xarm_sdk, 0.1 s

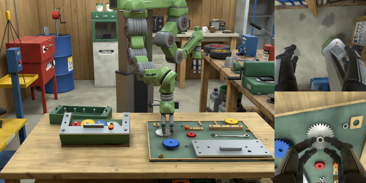R 524 -431 897, 4 3 -100, -61 79 0, 20, tips 18 -18 147, 18 18 147, -18 18 146, -18 -18 147. L 70 467 944, 0 0 -100, 66 -76 0, 126, tips 18 74 147, 18 -74 147, -18 -74 147, -18 74 147. Base. Camera 1321 -1444 1498, -67 68 -31, 71 70 0
right.set_servo_cartesian([524.0, -431.1, 896.5, 180.0, 3.1, -142.1])
right.set_gripper_position(134)
right.move_thumb(18.4, -17.7, 146.7)
right.move_index(18.4, 18.2, 146.6)
right.move_middle(-18.4, 17.7, 146.5)
right.move_ring(-18.4, -17.8, 146.8)
left.set_servo_cartesian([70.4, 467.2, 943.6, -179.8, 0.1, 40.9])
left.set_gripper_position(850)
left.move_thumb(18.4, 74.0, 146.6)
left.move_index(18.4, -74.1, 146.5)
left.move_middle(-18.4, -74.1, 146.5)
left.move_ring(-18.4, 74.1, 146.5)
base.move(0.0, 0.0, 0.0)

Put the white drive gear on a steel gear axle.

right.set_servo_cartesian([523.8, -431.5, 895.0, 180.0, 3.1, -142.1])
right.set_gripper_position(99)
right.move_thumb(18.4, -14.3, 145.7)
right.move_index(18.4, 13.3, 145.1)
right.move_middle(-18.4, 13.3, 145.0)
right.move_ring(-18.4, -12.5, 145.3)
left.set_servo_cartesian([70.5, 467.3, 943.5, -179.9, 0.1, 40.9])
